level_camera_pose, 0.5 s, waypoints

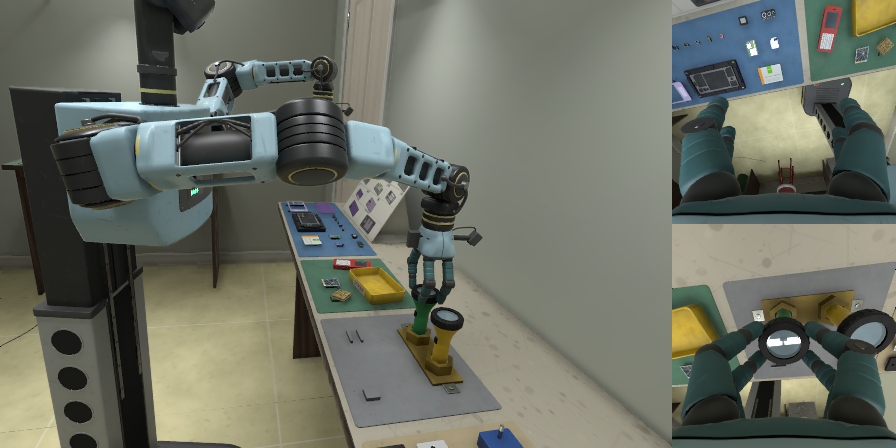R 205 347 686, 0 100 1, 13 1 -99, 40, tips 19 -28 131, 19 28 131, -19 28 131, -19 -28 131. L -39 144 1167, 0 100 0, 2 0 -100, 112, tips 19 66 131, 19 -66 131, -19 -66 131, -19 66 131. Base. Camera 467, 2 31 95, 100 -7 0
R551587421500600501513501401040t500500500i500500500m500500500r500500500 L490536542500600500502500400112t500500500i500500500m500500500r500500500 B500500500

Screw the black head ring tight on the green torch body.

R551587422500600500511500401055t500492500i500508500m500506500r500492500
